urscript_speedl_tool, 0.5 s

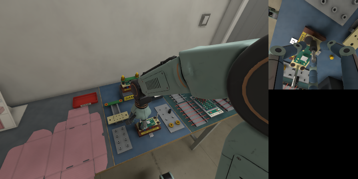R 32 519 318, 0 100 1, -36 -1 93, 33, tips 0 -25 147, 21 13 147, -21 12 147. Base. Camera 611, 0 66 75, 100 0 0

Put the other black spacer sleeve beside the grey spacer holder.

speedl(in_tool([0.000, 0.000, 0.025, 0.00, 0.02, 0.02]), a=5)
rq_move(227)
set_thumb([0.000, 0.017, -0.001])
set_index([-0.012, -0.008, 0.000])
set_middle([0.013, -0.008, 0.000])
set_base([0.000, 0.000, 0.000])
